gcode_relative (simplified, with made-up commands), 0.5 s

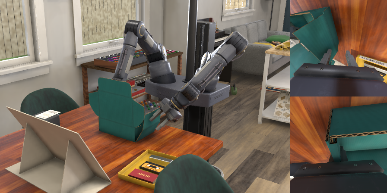R 580 -123 26, 48 3 -87, -6 100 0, 9. L 561 190 103, 43 -55 -71, 23 83 -50, 47. Base. Camera 1763 1095 734, -74 -60 -31, -63 78 0

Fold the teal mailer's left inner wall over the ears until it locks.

T1 G91 G1 X0.0 Y0.0 Z0.0 A0.0 B0.0 C0.0 S6.8
T2 G91 G1 X4.7 Y-69.5 Z0.3 A3.0 B0.2 C1.6 S47.6
